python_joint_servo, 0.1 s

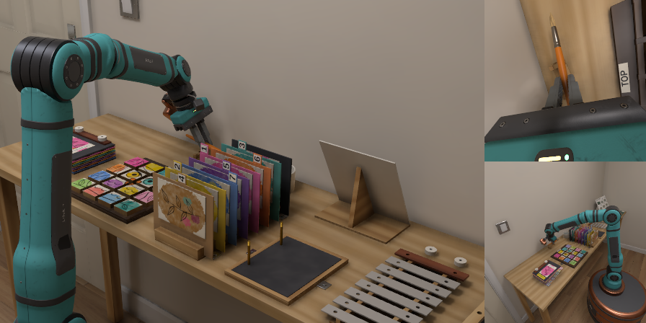R joints -9 6 105 -24 63 -56, 729 24 63, 18 -34 -92, -94 21 -26, 13. Camera -798 -1003 817, 79 47 -40, 51 -86 0
arm.servo_j([-0.158, 0.101, 1.837, -0.420, 1.104, -0.983])
arm.gripper.move(0.013)

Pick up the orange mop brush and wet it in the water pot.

arm.servo_j([-0.074, 0.034, 1.860, -0.270, 1.116, -0.797])
arm.gripper.move(0.000)
